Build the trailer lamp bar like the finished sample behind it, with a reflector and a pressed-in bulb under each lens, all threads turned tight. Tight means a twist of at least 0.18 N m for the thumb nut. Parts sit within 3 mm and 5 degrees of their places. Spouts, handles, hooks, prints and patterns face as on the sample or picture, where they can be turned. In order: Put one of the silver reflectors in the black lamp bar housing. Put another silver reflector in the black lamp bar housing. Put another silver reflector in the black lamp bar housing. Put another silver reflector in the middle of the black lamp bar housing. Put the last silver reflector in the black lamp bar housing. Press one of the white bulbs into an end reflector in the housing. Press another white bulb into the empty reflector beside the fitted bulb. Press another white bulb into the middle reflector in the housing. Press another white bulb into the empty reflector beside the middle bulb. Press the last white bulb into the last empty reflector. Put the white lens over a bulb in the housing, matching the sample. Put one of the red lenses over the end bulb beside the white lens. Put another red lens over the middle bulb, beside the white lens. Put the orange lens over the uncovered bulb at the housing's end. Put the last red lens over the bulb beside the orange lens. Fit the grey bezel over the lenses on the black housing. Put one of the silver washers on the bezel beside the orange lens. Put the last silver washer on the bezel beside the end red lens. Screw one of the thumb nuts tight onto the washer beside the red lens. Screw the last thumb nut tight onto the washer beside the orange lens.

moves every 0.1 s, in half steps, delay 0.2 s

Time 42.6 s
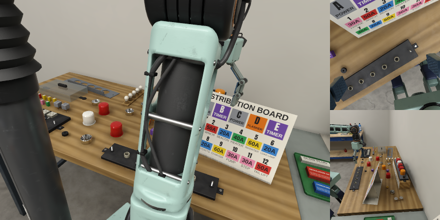C530 R542566391500600501577500436138e508499309

hold
R500496500
R500486500e500486500
R500474500e500470500
R500460500e500460500
R500452500e500460500
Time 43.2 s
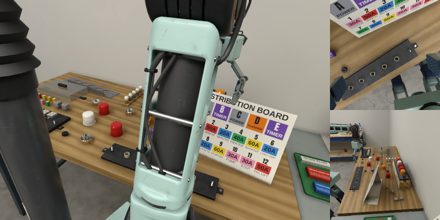C530 R542563391500600501577500436138e509498309

R500450500e500460500
R500456500e500460500
R500460500e500460500
R500462500e500460500
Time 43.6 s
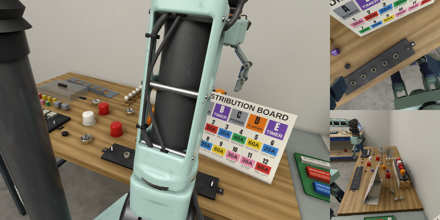C530 R542553391500600501577500436138e509489309

R500462500e500460500
R500462500e500460500
R500460500e500460500
R500458500e500460500
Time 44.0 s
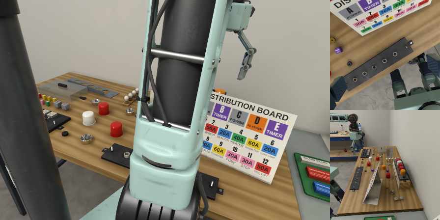C530 R542544391500600501577500436138e509480309

R500462500e500460500
R500462500e500460500
R500464500e500460500
R500474500e500462500
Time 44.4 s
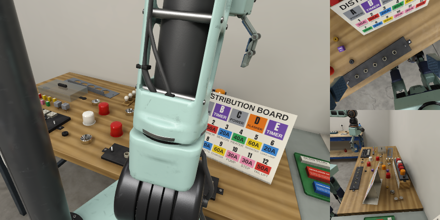C530 R542535391500600501577500436138e508471309

R500488500e500476500
hold
hold
hold
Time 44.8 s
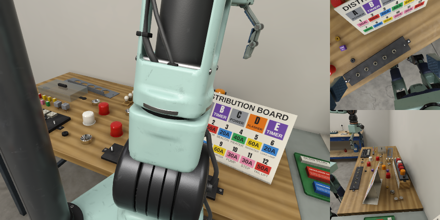C530 R542531391500600501577500436138e508463309

hold
R514498512500504500500
R530500525500506498460
R552502543502512498460
R564500557503516496460
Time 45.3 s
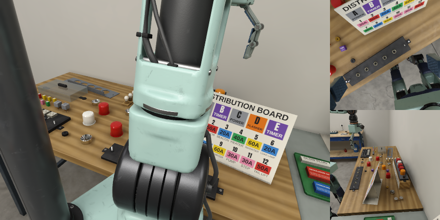C530 R543530391501600501576500435138e509464310

R575500565503518496460
R582500570505518497460
R584500570505518495460
R582502570505518495473
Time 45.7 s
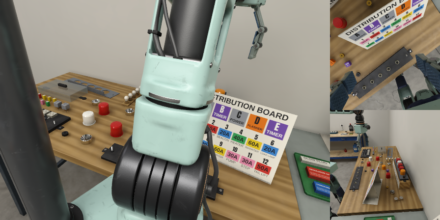C530 R557531403503600502568500427104e515468324

R580512570505520495500
R576524567505518495500
R566546557503516496500
R557568548503514496500
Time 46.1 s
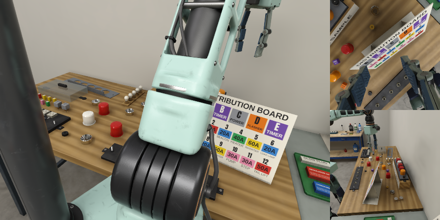C530 R575532418506600504557500418062e525479343

R550586542503512496500
R543592537503510496500
R535596532503508496500
R532598529503506496500
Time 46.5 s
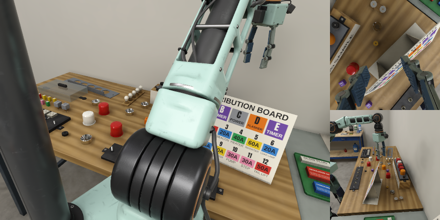C530 R588546429508600504548500412062e534492355

R528598525503506496500
R527602523502506498500
R525600520502506498500
R523600520502506498500
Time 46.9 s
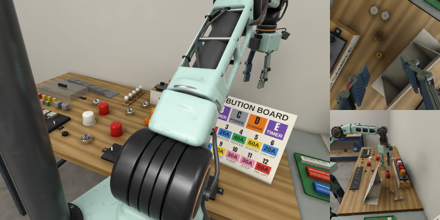C530 R595565435510599504543500410062e538501361

R521604520502504498500
R521604520503504496500
R519602517500506498500
R518600515500504498500
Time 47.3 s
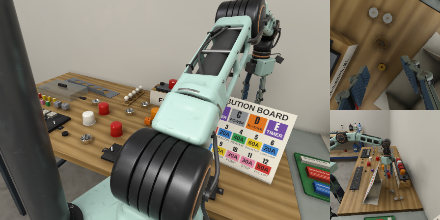C530 R601590440511599505539500408062e542511366

R518600515502504498500
R516594515502504498500
R512578512
R509554508
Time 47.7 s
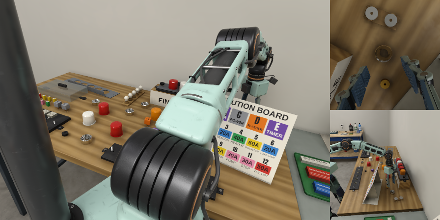C530 R605613444512599504535500406062e546526371

R505526505502502498500
hold
hold
hold
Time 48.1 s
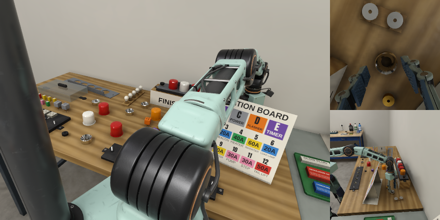C530 R607626446513599505534500406062e548536372

R501506496
R501514494
R503524496
R504530501
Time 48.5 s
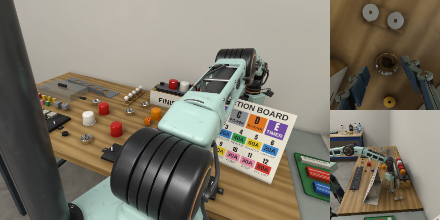C530 R607626446513599505534500406062e548536372

R504528501
R502520500
hold
R500502500
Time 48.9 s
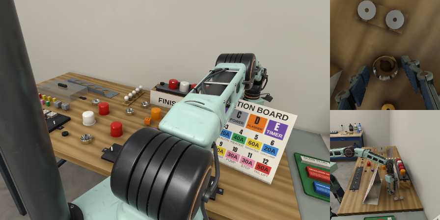C530 R608632445513599505534500406062e549539373

R500500500500500500480
hold
hold
hold
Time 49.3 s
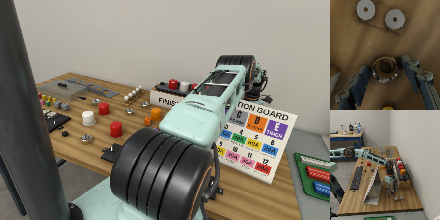C530 R608633445513599505534500406062e549540373

hold
hold
R500500500500500500496
hold
hold
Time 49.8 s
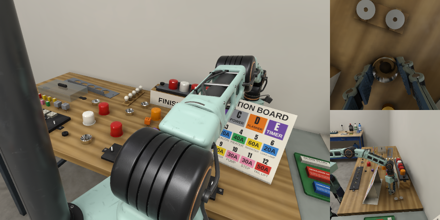C530 R608633445513599505534500406045e549540373

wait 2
R500484500
R500466500
R498438498
R497416495
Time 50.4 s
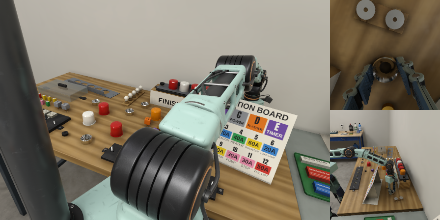C530 R608632445513599505534500406045e549539373

R493400493
R489394490
R486392486
R481394479
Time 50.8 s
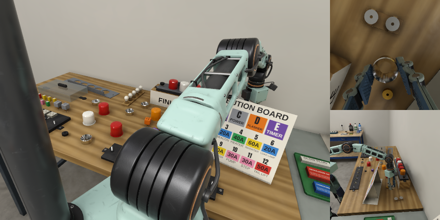C530 R607615444514599505534501406045e547528371

R474398472
R469400467
R462410457
R456420448
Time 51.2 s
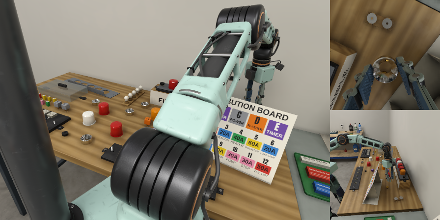C530 R604594441514599506534501406045e542510366

R447432441e447418451
R438440433498500502500
R433454428
R431470424
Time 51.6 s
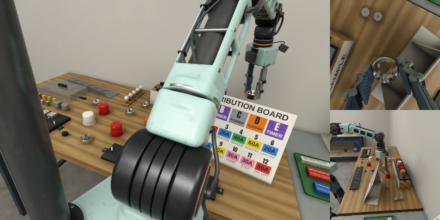C530 R593573429514599506534501406045e532491355

R428484419
R428496421
R429514424
R433532426
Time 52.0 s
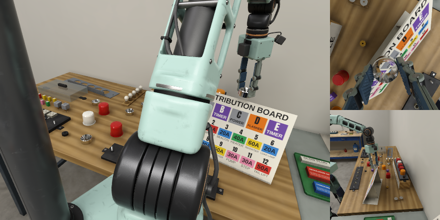C530 R578566412514599506534501406045e520475338

R438550431
R441564436
R448576443
R453582450
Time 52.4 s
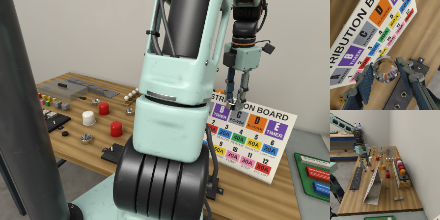C530 R563572396513599505534501406045e512467323

R459586455
R460590457
R464594460
R467592464
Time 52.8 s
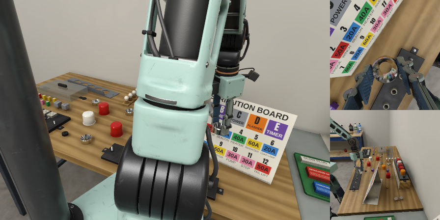C530 R552590384513599505534500406045e511466320

R469592467
R474586472
R479570476
R486546486
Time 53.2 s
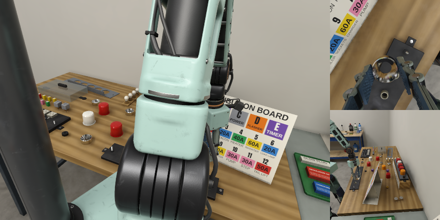C530 R546609377513599505534500406045e511469329

R493522493
hold
hold
hold
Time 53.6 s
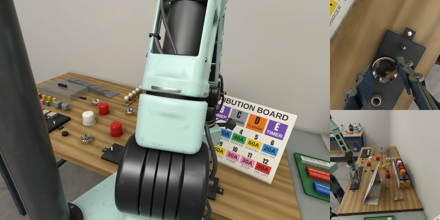C530 R541623373513599505534500406045e512474338

hold
R488502496
R477506492
R473512490
R475520490
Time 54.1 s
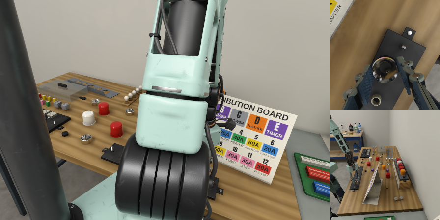C530 R541623372513599505534500406045e512474338

R485524494
R494524497
R500520500
R500518500
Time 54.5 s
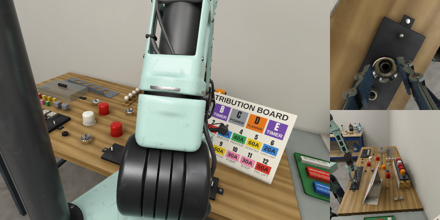C530 R536626371513599505534500406045e509475341

hold
hold
R500502500
hold
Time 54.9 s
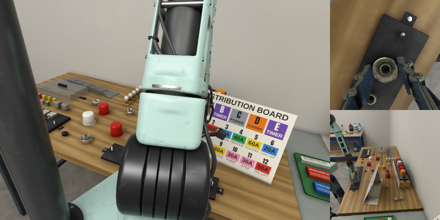C530 R535630371513599505534500406045e510477345

R500502500500500500510
R500502500500500500509
hold
hold
hold
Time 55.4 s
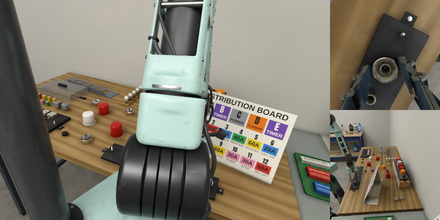C530 R535631371513599505534500406054e510478345

hold
R500486500
R498472502
R480464509500498500500
R456462519498498500508
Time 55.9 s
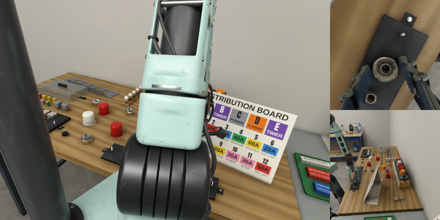C530 R535630371513599505534500406054e510477344

R430466529498498502500
R411476536499496504500
R407484540499496504500
R404488543497498504500
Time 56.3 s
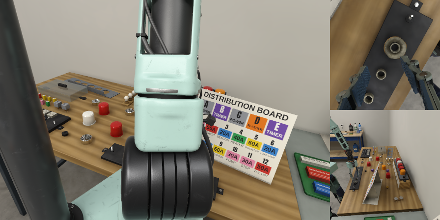C530 R523621376512599505535500406062e502473337

R400492545497498504500
R400496543499496504500
R400498543499496504500
R400498543499496504500
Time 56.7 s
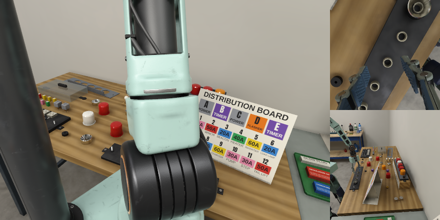C530 R501619385510599503537499407062e492473337

R400500543499496506500
R400500543499496506500
R400502543499496504500
R398506542499496504500
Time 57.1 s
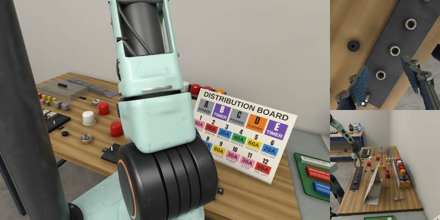C530 R479618394507600502540499408062e483477340

R400508543499496506500
R404508543
R400512545501496504500
R402516543499496504500
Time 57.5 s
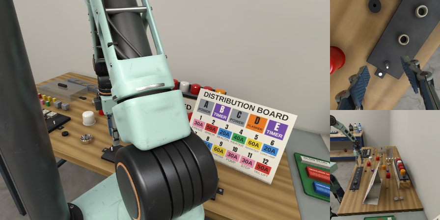C530 R457619404504600501543499410062e474484346

R407518540499496506500
R413518539
R432514530501498504500
R454510519
